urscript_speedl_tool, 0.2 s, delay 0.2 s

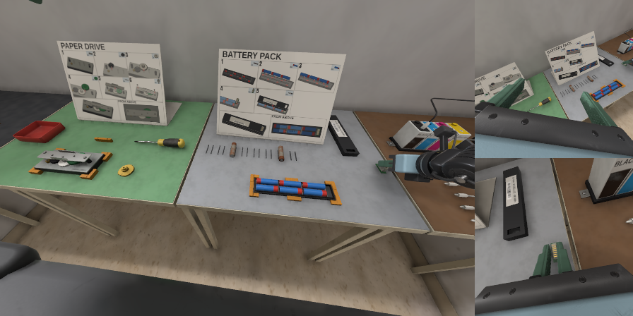R 486 402 325, 6 76 64, 100 -1 -9, 13. L -208 -22 212, 36 50 79, 72 38 -57, 110. Base. Camera 430, 0 75 66, 100 0 0

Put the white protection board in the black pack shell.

speedl(in_tool([0.029, -0.033, -0.053, 0.00, 0.00, 0.00]), a=5) # right
rq_move(238) # right
speedl(in_tool([0.000, 0.000, 0.000, 0.00, 0.00, 0.00]), a=5) # left
rq_move(0) # left
set_base([0.000, 0.000, 0.00])
